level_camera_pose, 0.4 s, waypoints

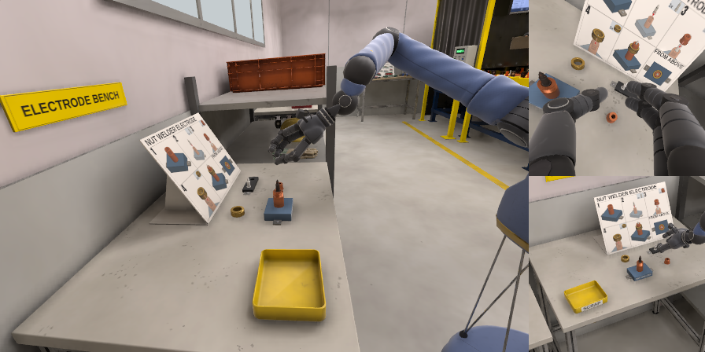R 25 281 859, -80 59 5, -17 -31 94, 30, tips 0 -27 176, 15 25 178, -15 26 178. Base. Camera 425, -3 38 92, 100 8 0
R506570465420559505483469594030t500500500i500500500m500500500 B500500500

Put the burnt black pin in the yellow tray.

R504568440420559505479464591026t500501500i500499500m500499500
